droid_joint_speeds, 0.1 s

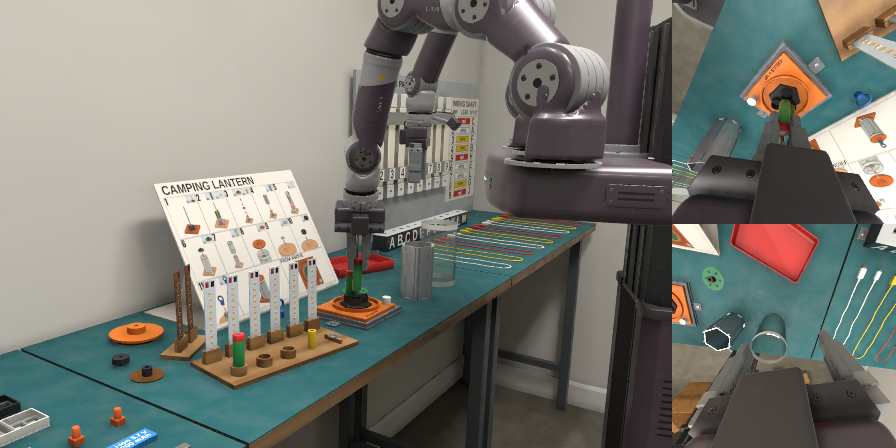R joints 43 19 24 105 0 31 -43, 323 -433 254, 0 0 -100, 0 -100 0, 94. L joints -33 45 25 95 53 10 85, 389 -65 115, 5 -20 -98, 97 23 0, 17. Torso joints 807. Base. Camera 141 1101 407, 24 -95 -18, -97 -25 2

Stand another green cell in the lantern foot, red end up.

[0.00, 0.00, 0.00, 0.00, 0.00, 0.00, 0.00, 0.00, 0.01, 0.02, 0.11, -0.11, 0.09, -0.01, -0.11, 1.00, 0.000, 0.000, 0.000, 0.00]
